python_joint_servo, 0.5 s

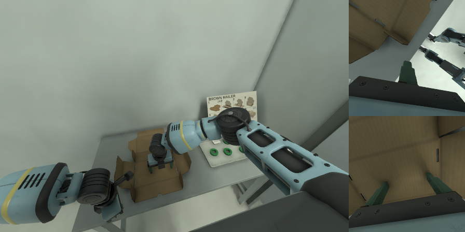R joints 96 10 -117 79 87 -61 71, 469 -37 15, 1 0 -100, 0 -100 0, 100. L joints 95 40 -112 124 68 -69 18, 327 151 61, 0 -4 -100, -94 -34 1, 0. Torso joints 490. Base. Head -15 37. Camera 132 -22 627, 77 -20 -61, -25 -97 0
right.servo_j([1.677, 0.168, -2.036, 1.370, 1.513, -1.064, 1.247])
right.gripper.move(0.100)
left.servo_j([1.657, 0.706, -1.955, 2.163, 1.181, -1.203, 0.318])
left.gripper.move(0.000)
torso.move(0.490)
base.move(0.000, 0.000, 0.000)
head.move(-0.255, 0.653)

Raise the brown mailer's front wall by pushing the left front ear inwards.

right.servo_j([1.656, 0.143, -2.050, 1.332, 1.500, -1.063, 1.257])
left.servo_j([1.652, 0.553, -1.994, 2.075, 1.184, -1.152, 0.065])
head.move(-0.254, 0.653)
